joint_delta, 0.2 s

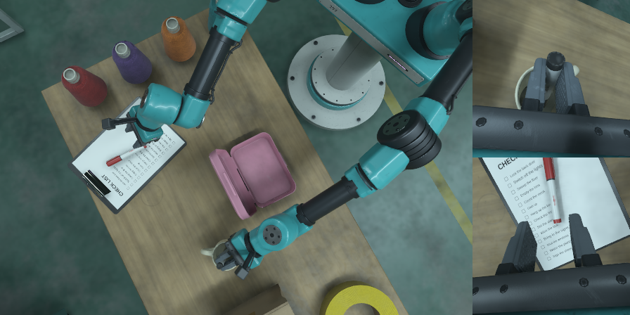R joints -2 60 59 -53 38 54, 919 -294 148, 54 -20 -82, -35 -94 0, 40. L joints 0 74 47 -123 -3 -75, 1007 121 120, 84 -23 -49, -21 -97 10, 15. Camera 869 33 1128, -10 -8 -99, -68 74 1

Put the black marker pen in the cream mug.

L500500500496500504485
